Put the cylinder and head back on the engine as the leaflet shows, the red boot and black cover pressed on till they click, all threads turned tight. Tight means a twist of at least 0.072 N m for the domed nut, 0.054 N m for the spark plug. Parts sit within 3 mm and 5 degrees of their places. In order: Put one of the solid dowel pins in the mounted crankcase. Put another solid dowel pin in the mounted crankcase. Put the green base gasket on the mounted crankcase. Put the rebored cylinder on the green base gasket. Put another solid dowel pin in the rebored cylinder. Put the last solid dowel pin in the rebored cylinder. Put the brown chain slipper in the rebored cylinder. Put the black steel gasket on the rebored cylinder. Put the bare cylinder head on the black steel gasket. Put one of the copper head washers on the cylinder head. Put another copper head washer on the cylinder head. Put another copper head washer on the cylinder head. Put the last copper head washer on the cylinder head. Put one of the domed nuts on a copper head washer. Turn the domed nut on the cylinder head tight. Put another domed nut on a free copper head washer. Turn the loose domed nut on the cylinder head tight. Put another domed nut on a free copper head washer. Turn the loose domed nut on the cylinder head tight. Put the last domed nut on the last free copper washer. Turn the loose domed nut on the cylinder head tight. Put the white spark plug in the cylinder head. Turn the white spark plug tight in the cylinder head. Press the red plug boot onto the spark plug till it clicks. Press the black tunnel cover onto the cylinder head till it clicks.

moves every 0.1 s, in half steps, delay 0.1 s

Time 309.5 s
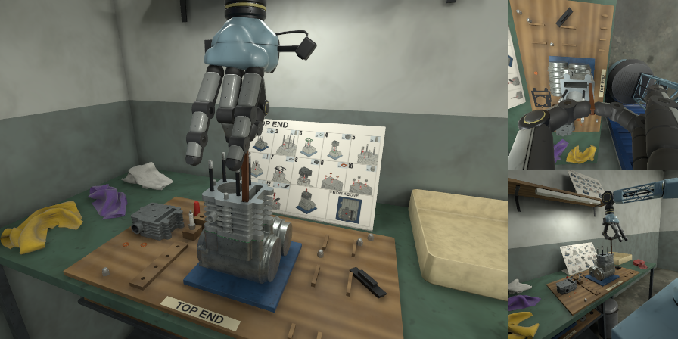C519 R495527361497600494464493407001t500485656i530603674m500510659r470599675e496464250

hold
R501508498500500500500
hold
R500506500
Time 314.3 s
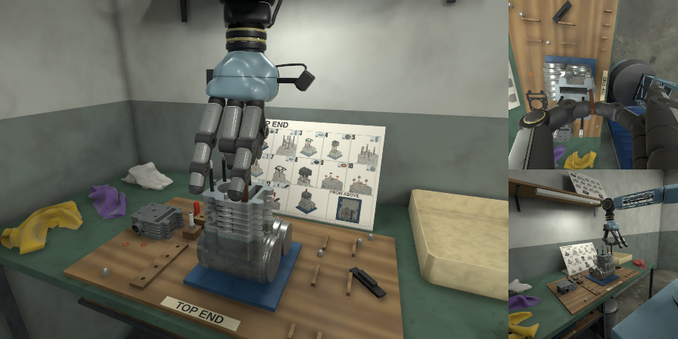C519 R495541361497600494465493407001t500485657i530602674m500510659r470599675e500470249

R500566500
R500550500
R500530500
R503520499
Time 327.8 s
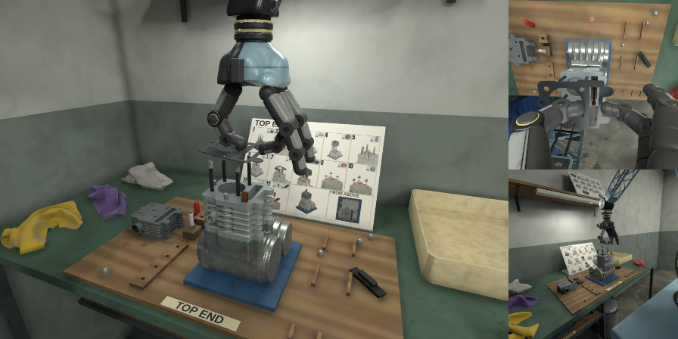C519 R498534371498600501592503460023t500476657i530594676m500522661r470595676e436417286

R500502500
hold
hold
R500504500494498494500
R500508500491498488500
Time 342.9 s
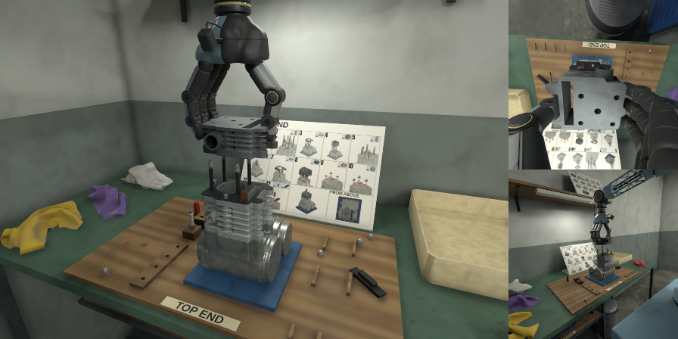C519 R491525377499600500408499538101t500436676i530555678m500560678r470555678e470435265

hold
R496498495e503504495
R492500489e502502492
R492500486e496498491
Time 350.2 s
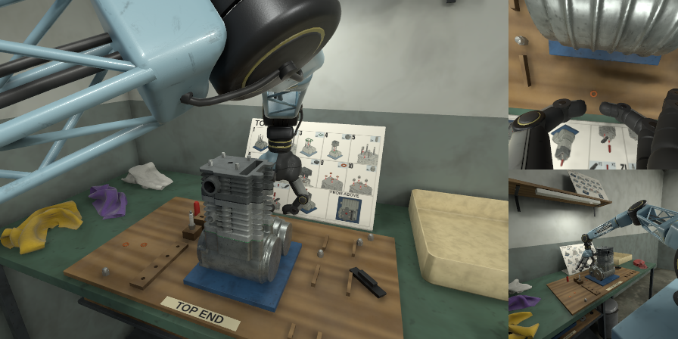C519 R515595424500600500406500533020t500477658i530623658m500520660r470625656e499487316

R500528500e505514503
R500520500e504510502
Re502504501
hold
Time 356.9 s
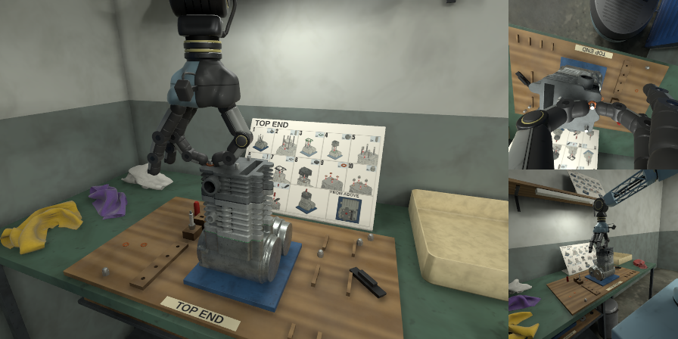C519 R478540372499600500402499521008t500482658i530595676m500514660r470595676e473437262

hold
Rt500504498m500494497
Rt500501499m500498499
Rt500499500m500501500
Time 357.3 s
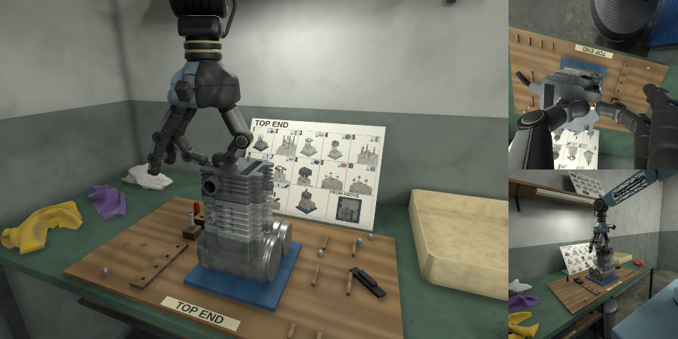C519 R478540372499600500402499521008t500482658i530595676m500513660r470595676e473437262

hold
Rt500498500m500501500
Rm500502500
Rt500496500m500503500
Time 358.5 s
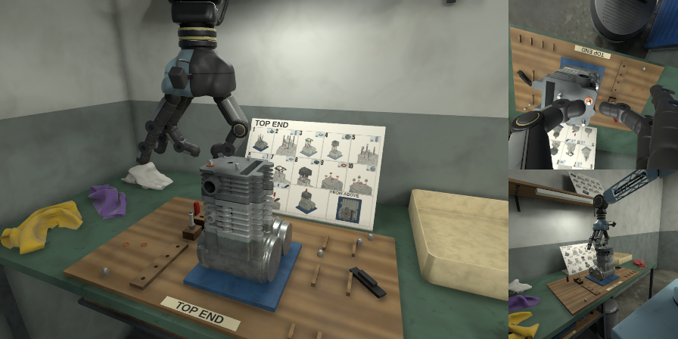C519 R474534372499600500402499518021t500476658i530609669m500520660r470610668e469434260

R412528536498482499500i500513490r500513490
R410568551500482500500i500511491r500510492
R414588558500482500500
R414588558500482500500r500503497
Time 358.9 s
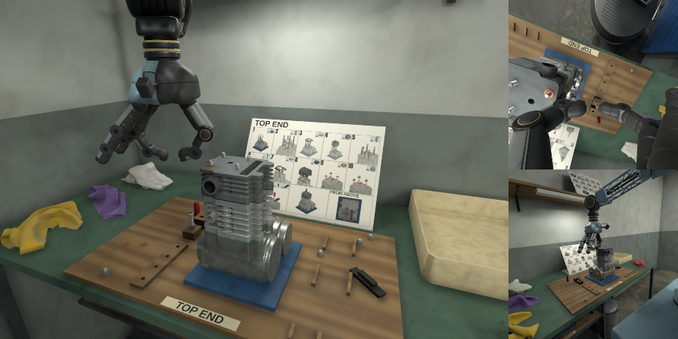C519 R457544381500600499400500505020t500477658i530623658m500520660r470623658e471436274

R415584556502482501500e522528594
R416582554502484501500e521534596
R421582553503484499500e515536597
R418582553503484499500i500501500
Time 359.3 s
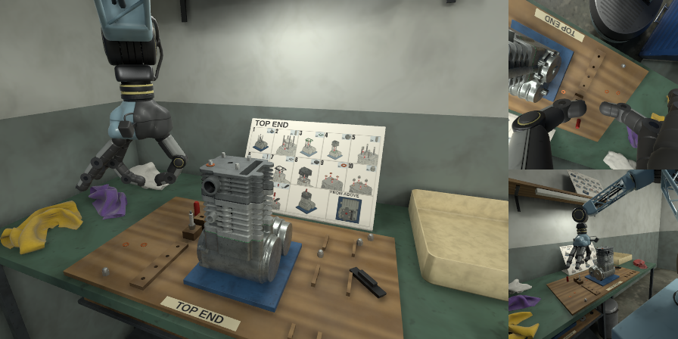C519 R440561392500600499400500494020t500477658i530624657m500520660r470624657e474442294

R418584553502482501500
R421592553502482501500
R436602547502484501500e502560606
R478610524503490499500e514560574
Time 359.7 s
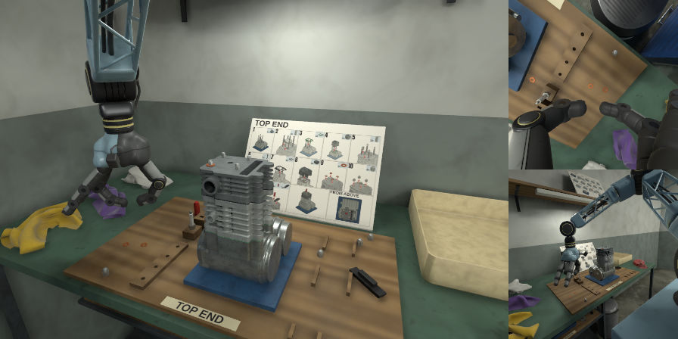C519 R424580402500600499402500481020t500477658i530625657m500520660r470625657e474452317

R518608501e526556539
R532586488502498501500
R523560492
R511530497
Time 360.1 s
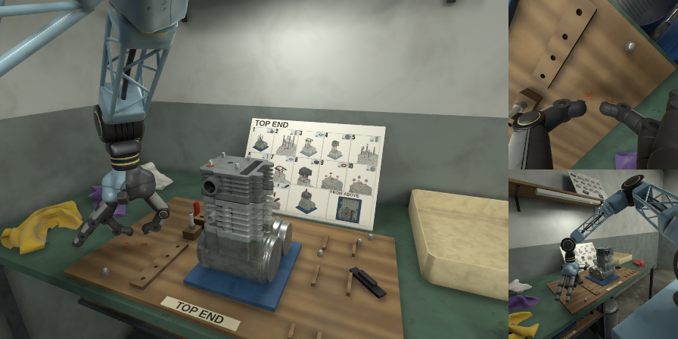C519 R427598402500600499402500479020t500477658i530625657m500520660r470625657e478461323

R504510497
R501500498
hold
R502502501
R504512502
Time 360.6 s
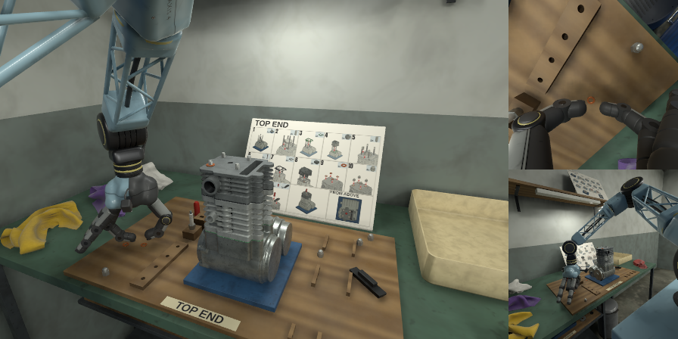C519 R428599401500600500402500479020t500477658i530625657m500520660r470625657e479462323

R505522503501500498500
R504526502
R500520500
R500512500
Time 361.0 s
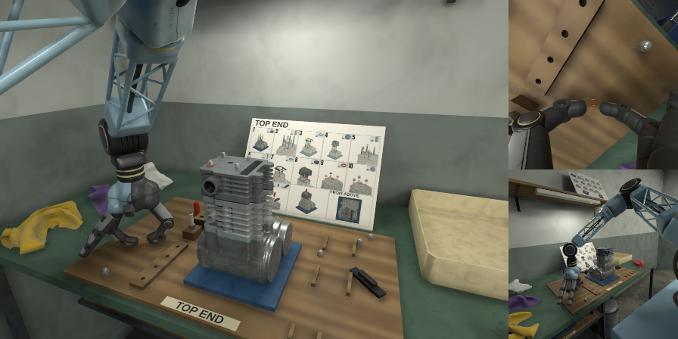C519 R428604402500600500402500479020t500477658i530625657m500520660r470625657e479464326

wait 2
Rt500502501m500499501
Rt500505501m500496501
hold
Rt500504500m500496500
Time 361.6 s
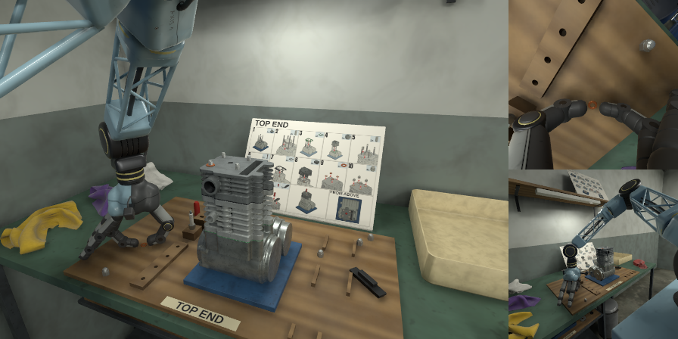C519 R428604402501600500402501479015t500480658i530625657m500518660r470625657e479464326

Rt500503500m500496500
Rt500503500m500496500
Rm500496501
Rt500499500m500500501
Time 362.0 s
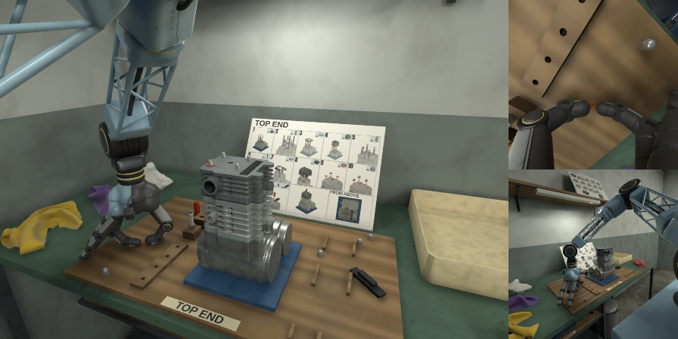C519 R428604402501600500402501479009t500483658i530625657m500515659r470625657e479464326

Rt500501499i500497502m500497499r500497503
R501504498t500503498i500493506m500495497r500494505
Ri500493506m500494497r500493506
Rt500505498i500492506m500493497r500492506
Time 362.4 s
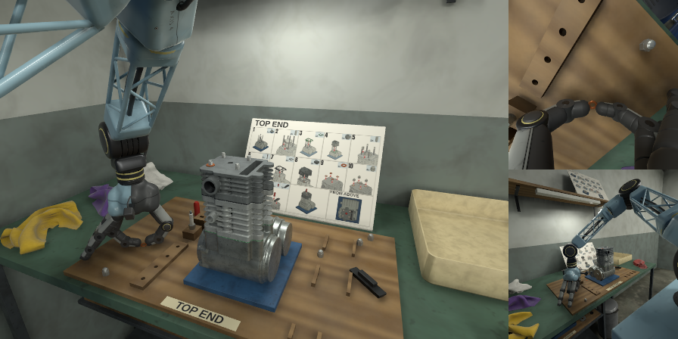C519 R428604402500600500402501479008t500482657i530622659m500514659r470621660e479464326

Ri500492506r500492506
Rr500492506
Ri500492506r500492505
R503498499r500492505
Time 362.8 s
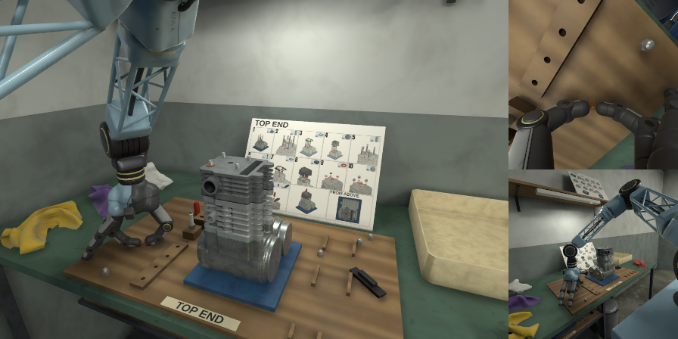C519 R428604402500600500402500479008t500482657i530620661m500514660r470612667e479464326

R503476499r500492505
R503448499i500492506r500492505e496472475
R500414500501502498500i500492505r500492505e491456458
R500392500i500492505r500492504e485446448
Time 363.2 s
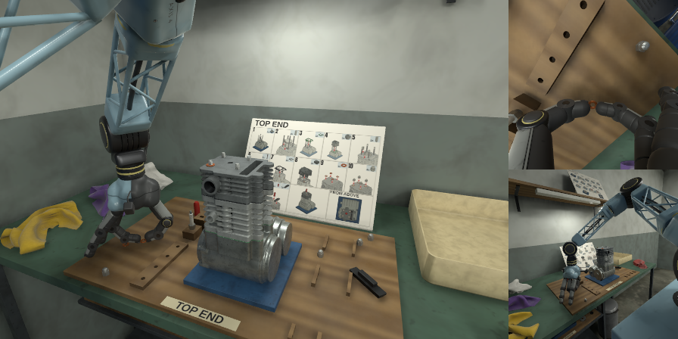C519 R428597402500600500402500479008t500483658i530612667m500514660r470603672e478459321

R501374498500502500500i500492505e481440439
R507368495i500492505r500496502e481442435
R520368488499502502500i500492505r500497501e483446427
R537374479i500493504e488452418
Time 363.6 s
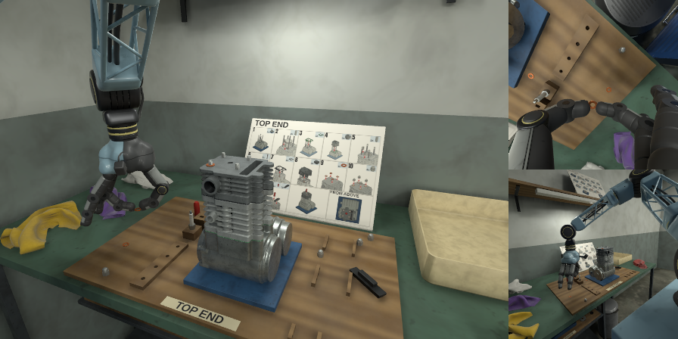C519 R430572401501600501402501480008t500483658i530602673m500514660r470597675e474447307

R559386466497504501500e495460409
R580402455e501470402
R595420447e507480399
R605434441500502500500e509488400
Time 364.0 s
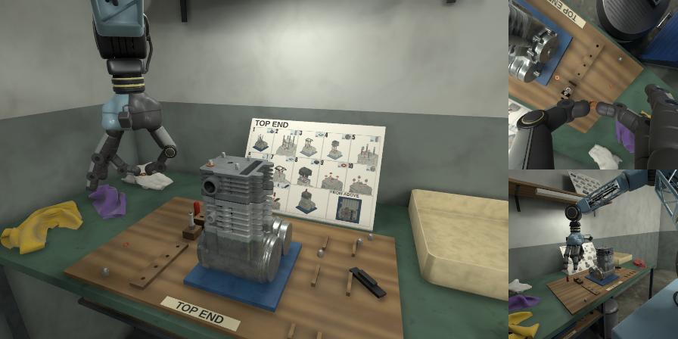C519 R442550394500600500402500482008t500483658i530597676m500514660r470595676e474440287

R609442439498504499500e509492405
R611444438
R611444438
R611446438498502499500
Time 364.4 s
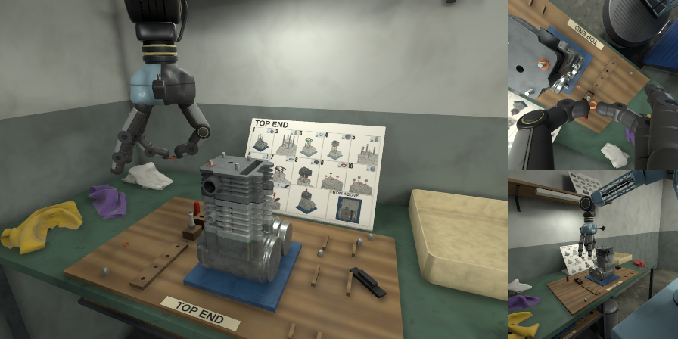C519 R464538382500600500401500484008t500483658i530597676m500514660r470595676e475439268

R610444437500504500500e505506425
R604454438e508510436
R589484450498502499500e512514454
R565518465498502499500
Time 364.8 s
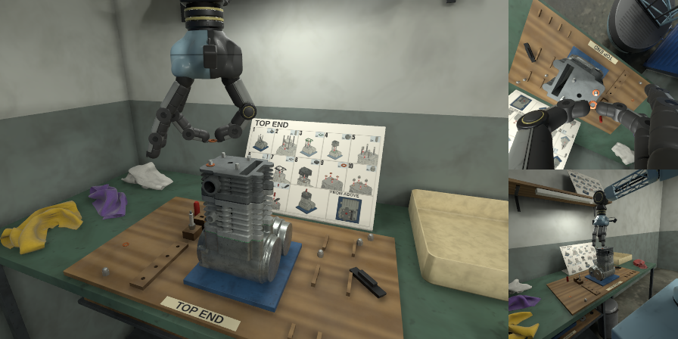C519 R485528370500600501401500485008t500483658i530597676m500514660r470595676e477441255

R533542482
R511544492
R499530502
hold
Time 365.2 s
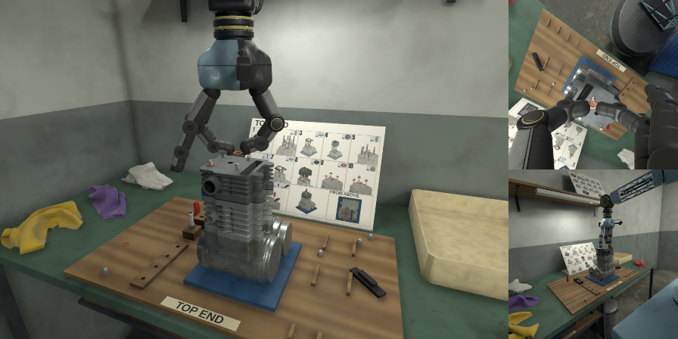C519 R491535367500600500401500486008t500483658i530597676m500514660r470595676e479444254

hold
hold
R498504499
R499508497
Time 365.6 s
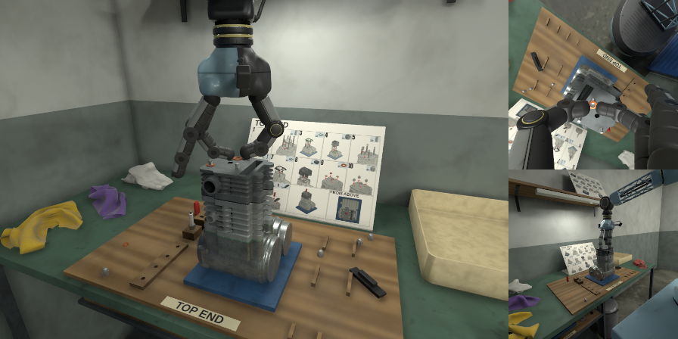C519 R491536367500600500401500486008t500483658i530597676m500514660r470595676e479444254

R500510500
R500510504
R498508504
R499506502
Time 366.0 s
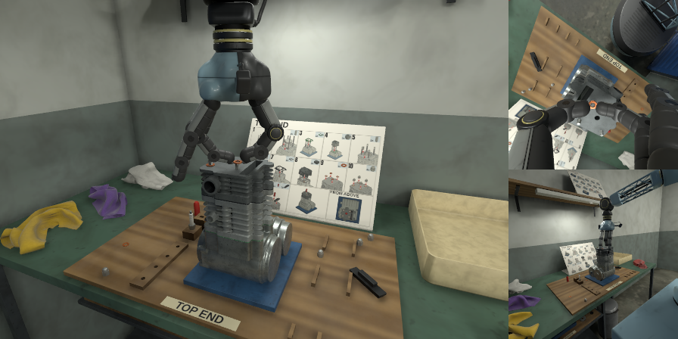C519 R491538367500600500401500486008t500483658i530597676m500514660r470595676e480444254

R498510499
R500514500
hold
hold
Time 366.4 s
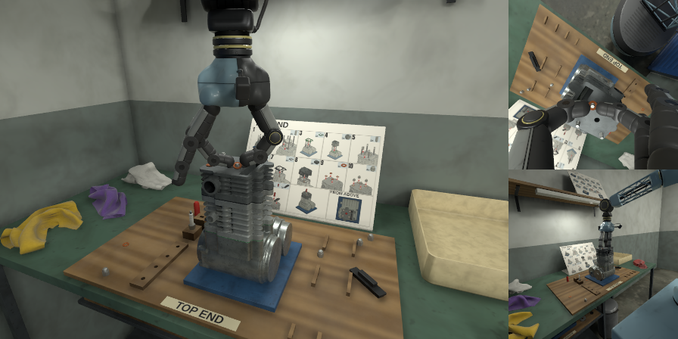C519 R491540367500600500401500486008t500483658i530597676m500514660r470595676e481445255

hold
Rt500503498m500494497
Rt500501499m500498499
Rt500499500m500501500
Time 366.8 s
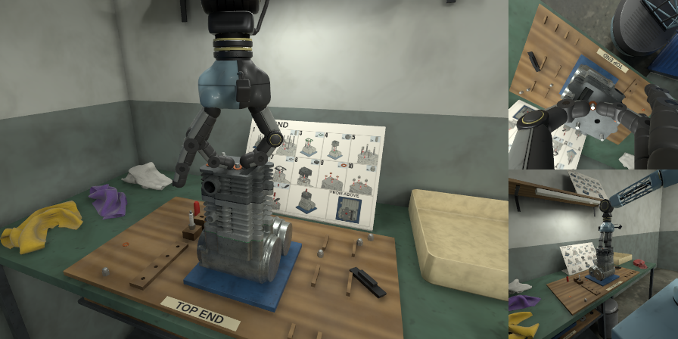C519 R491540367500600500401500486008t500483658i530597676m500514660r470595676e481445255

hold
Rt500499500m500502500
Rt500497500i500510494m500504500r500511494
Ri500516490r500517491
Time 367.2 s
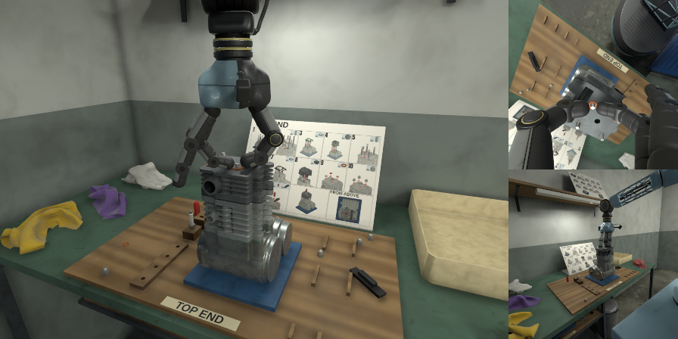C519 R491540367500600500401500486010t500482658i530597676m500515660r470595676e481445255

Ri500520487r500517490
R500494500i500516489r500515490
R500476500500498500500t500498500i500512491m500502500r500513490
R495456502500494500500i500508494
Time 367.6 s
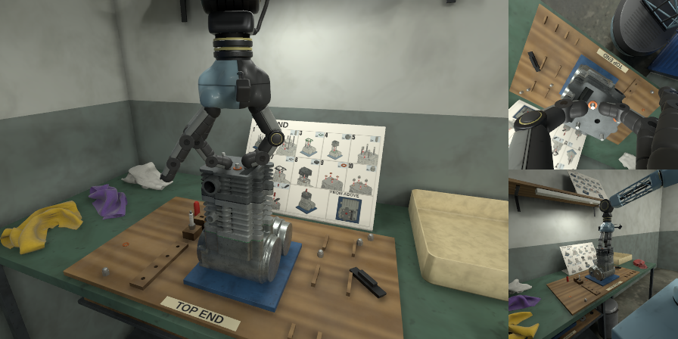C519 R491539367500600500401500486015t500480657i530618662m500518660r470615664e480444254

R474452511500484500500r500507495e494496503
R450464525500472500500i500502498r500504497e501500514
R419498540498466499500e509504537
R394530552498466499500i500502498
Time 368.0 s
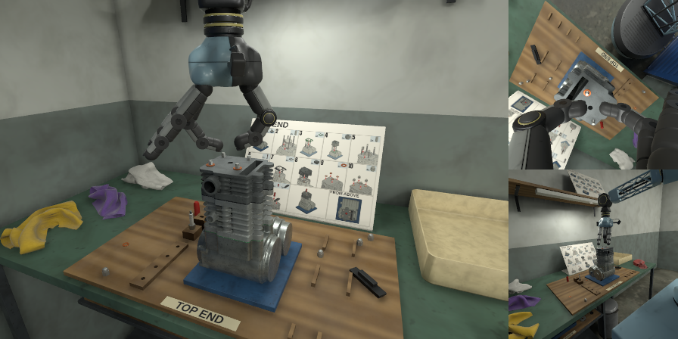C519 R485531370500600500404500472018t500478657i530623659m500520660r470624657e480444257

R382548558500466500500i500504496r500502498
R382550558502466501500
R383548555501466503500r500504496e514518583
R382550557499466502500e514522592
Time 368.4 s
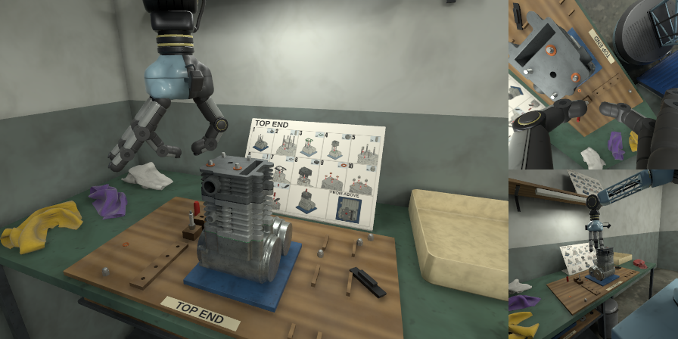C519 R461540381501600500413500450019t500478658i530622659m500520660r470622659e482445273

R382550558500464500500e508522598
R380550557502464501500r500504496e502522601
R383552555502466501500r500503497e498526604
R389558553502468501500e493530608
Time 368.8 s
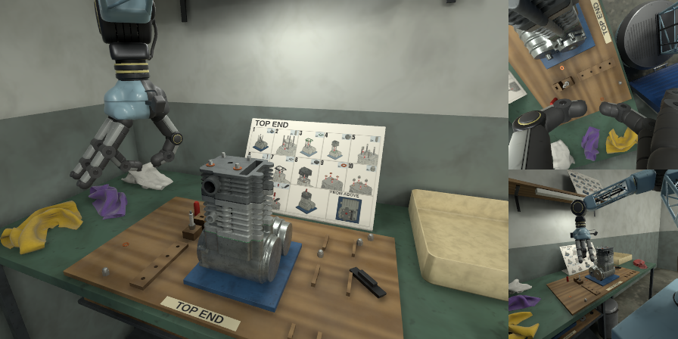C519 R437550393501600499428500430019t500478658i530622659m500520660r470622660e482450295

R403578548502472501500e496540607
R423600537502478501500
R454622522501486503500
R476632510502492501500r500503497e511560568
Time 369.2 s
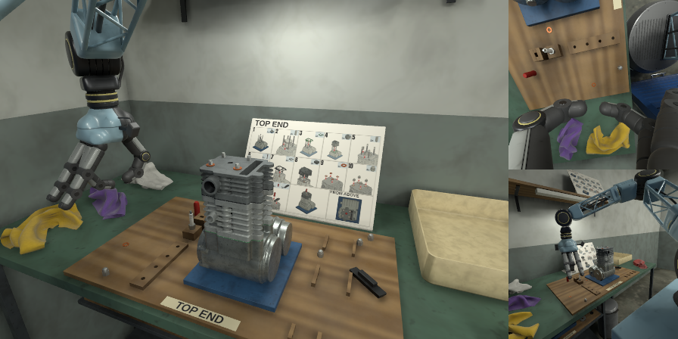C519 R419568401501600499443500418019t500478658i530622659m500520660r470621660e481459316

R494628503e516560554
R500618500e516556545
R503592499r500503497e511544534
R504566497
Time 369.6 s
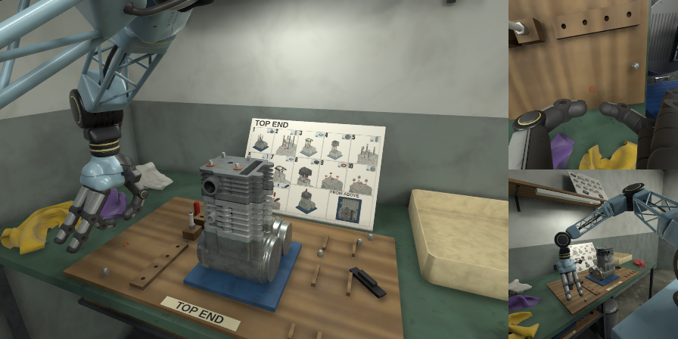C519 R416593402500600499445500417019t500478658i530622659m500520660r470620661e483470326

R503532499
Rr500503497
hold
Rr500503497
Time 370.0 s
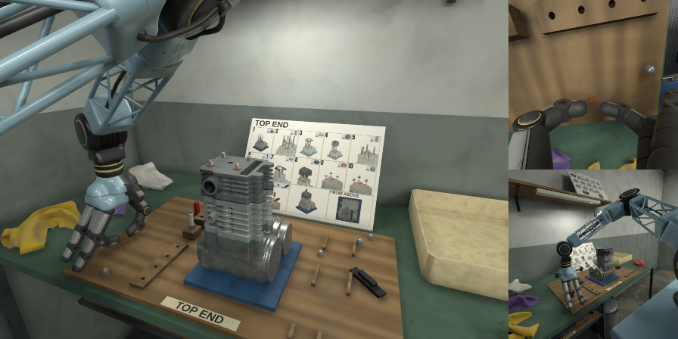C519 R417599402500600500444500417019t500478658i530622659m500520660r470618663e484472328

Rr500507494
Re483478502
R500500500r500508493e462454507
Rr500503497e450440509
Re448442508
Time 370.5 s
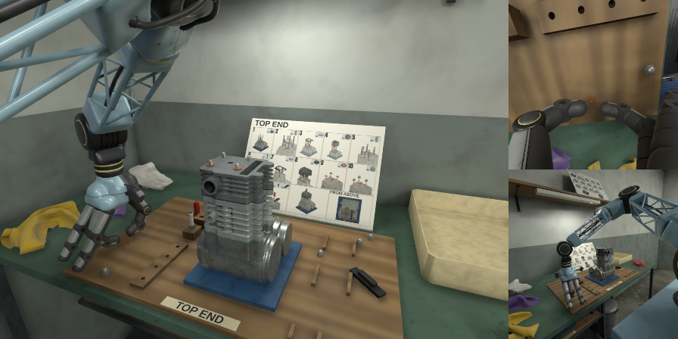C519 R417599402500600500444500417019t500478658i530622659m500520660r470625657e477465329

Re446446507
Re446450507
Re446454507
Re447458510
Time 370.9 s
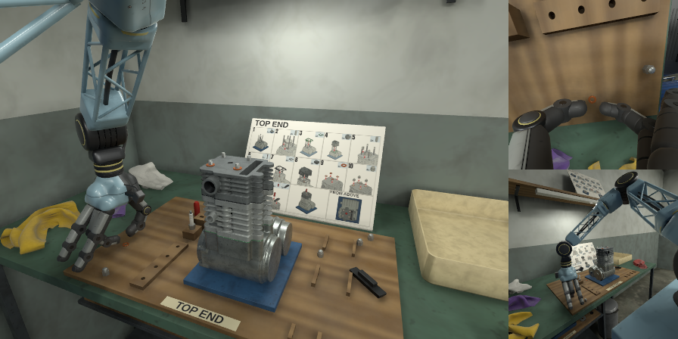C519 R417599402500600500444500417019t500478658i530622659m500520660r470624657e466454330

Re447460510
Re448464508
Re448468508
Re450470509
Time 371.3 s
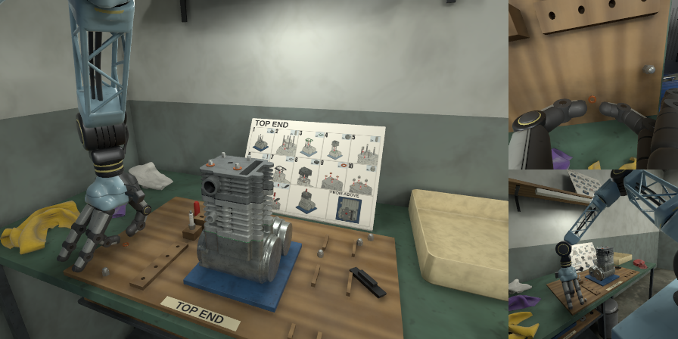C519 R417599402500600500444500417019t500478658i530622659m500520660r470625657e456447332

Re450472509
R498500499e452476508
Re452478508
Re457480508
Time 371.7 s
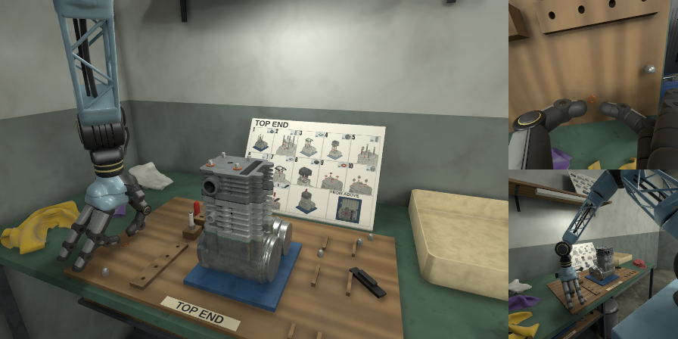C519 R417599402500600500444500417019t500478658i530622659m500520660r470625657e446442334

hold
hold
R502512501500498500500
R504522502
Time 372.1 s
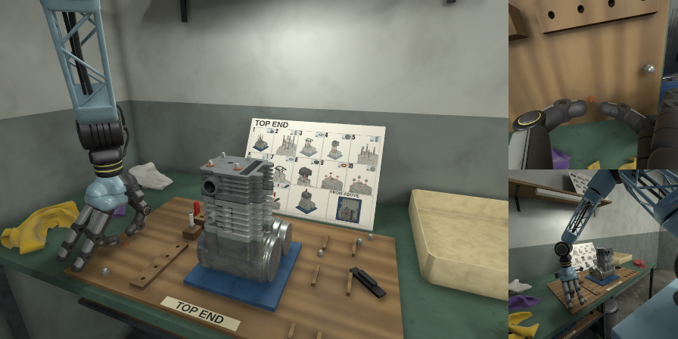C519 R417599402500600500444500417019t500478658i530622659m500520660r470625657e443441335

R502526501
R503522499
R501512498
hold
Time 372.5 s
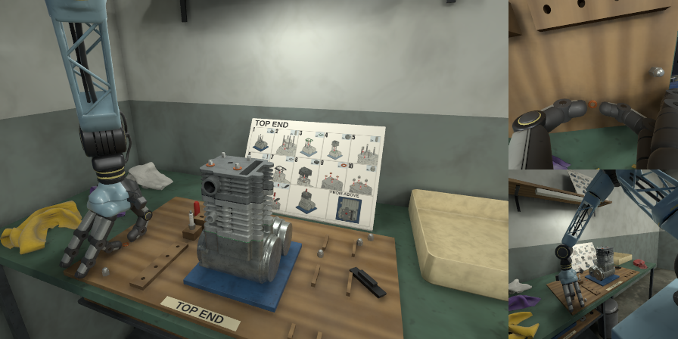C519 R417604402500600500445500417019t500478657i530622659m500520659r470625657e444443337

Ri500503497
Rt500503501m500497501
Rt500504501m500496501
hold
Rt500504500m500495500
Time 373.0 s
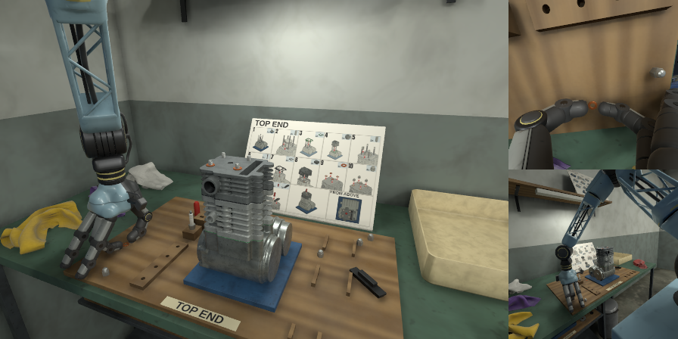C519 R417604402500600500445500417013t500481658i530622659m500517660r470625657e444443337

Rt500504500m500495500
hold
Rt500499500m500499500
Rt500500499i500501499m500497498r500498502
Rt500502498i500498502m500494497r500493506
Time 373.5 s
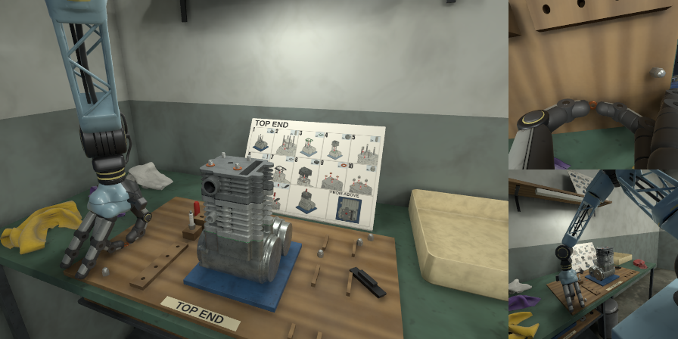C519 R417604402500600500445500417009t500482658i530622660m500514660r470624657e444443337

Rt500503498i500493505m500493497
Rt500504498i500491507r500492506
Rm500493497r500492506
Rt500505498i500492506r500492506
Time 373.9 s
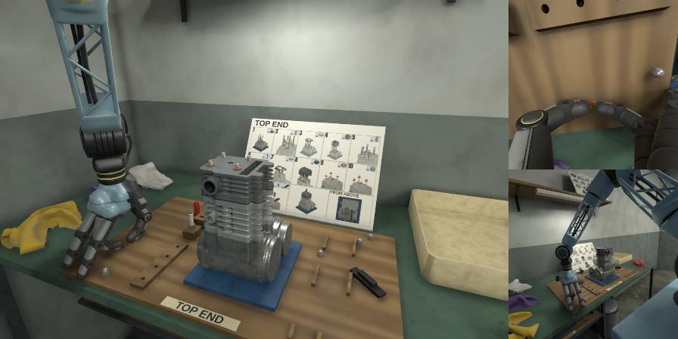C519 R417604402500600499445499417008t500482658i530619662m500514660r470619662e444443337

R501504503
R501504503503500499500i500492506r500492506
hold
hold
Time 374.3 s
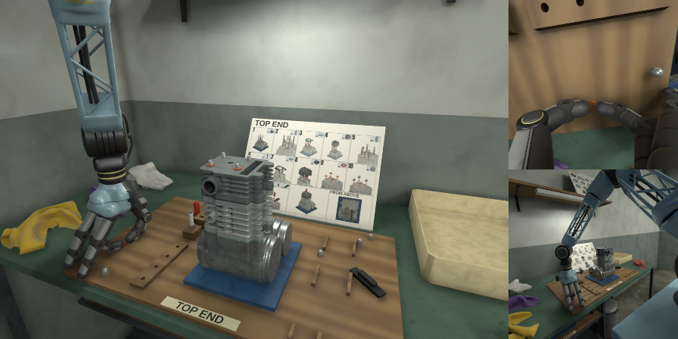C519 R417604402499600498445498417008t500482658i530617663m500514660r470617664e445444337

R502480501504504497500i500492506m500492496r500492506
R502450501504508497500
R502414501504518497500i500492505r500492505
R500390500501526498500i500494504r500492505
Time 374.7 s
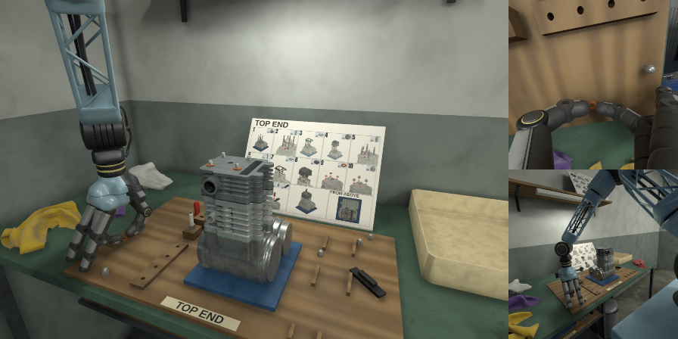C519 R417595402500600500440499420008t500482658i530609669m500514660r470609669e443438331

R507372499500534500500
R516364495499538502500i500495503r500494503
R542368486499540502500i500498501
R567382477499540502500
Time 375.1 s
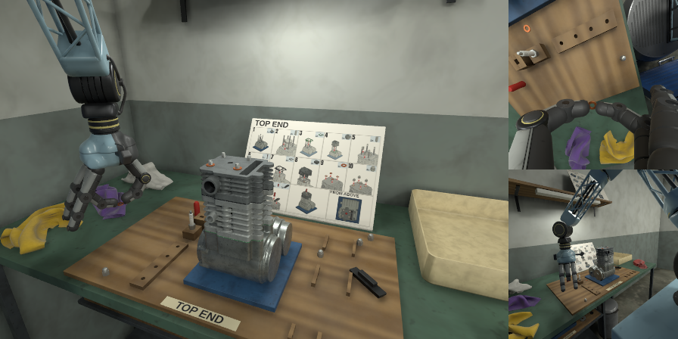C519 R421569401500600500422500438008t500482658i530603673m500514660r470601674e435425314

R595402472499540502500i500499500r500496502
R611420467499540502500
R622432464497538501500i500497501r500496502
R626436462497536501500i500496502
